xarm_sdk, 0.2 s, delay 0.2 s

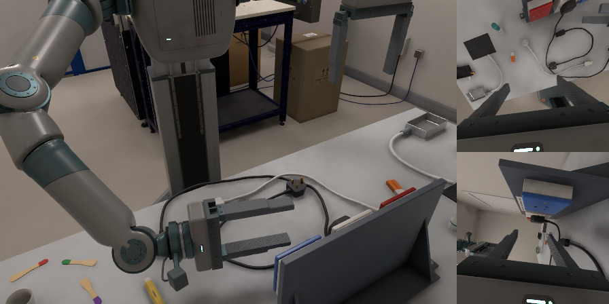R 725 10 135, 13 99 0, 1 0 -100, 80. L 536 277 306, 0 0 -100, 0 -100 0, 128. Camera 1096 -204 584, -78 24 -57, 32 95 -3
right.set_servo_cartesian([725.0, 9.9, 134.9, -89.7, -0.3, -7.6])
right.set_gripper_position(530)
left.set_servo_cartesian([535.8, 276.7, 305.5, 179.9, 0.1, 0.1])
left.set_gripper_position(850)

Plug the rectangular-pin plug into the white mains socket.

right.set_servo_cartesian([696.8, -8.5, 143.8, -89.7, -0.4, -7.2])
left.set_servo_cartesian([535.8, 276.9, 305.5, 180.0, 0.1, 0.1])
